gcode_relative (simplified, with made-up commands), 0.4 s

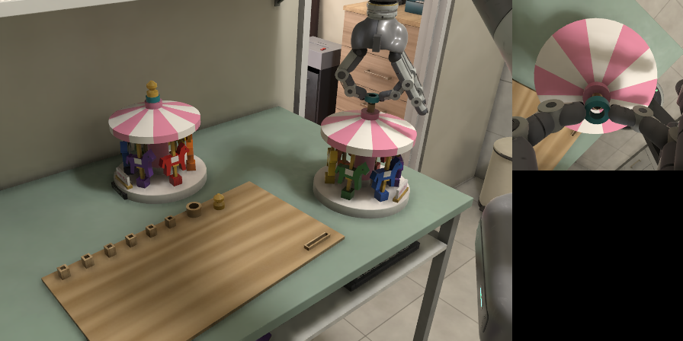R 373 -462 241, -2 0 -100, -100 -5 2, 24, tips 0 -25 158, 30 102 174, 0 22 159, -30 106 172. Base. Camera 273 569 635, 29 -82 -50, -94 -34 1

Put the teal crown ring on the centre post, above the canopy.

G91 G1 X-0.8 Y0.4 Z-13.9 A0.0 B0.0 C0.0 S9.5
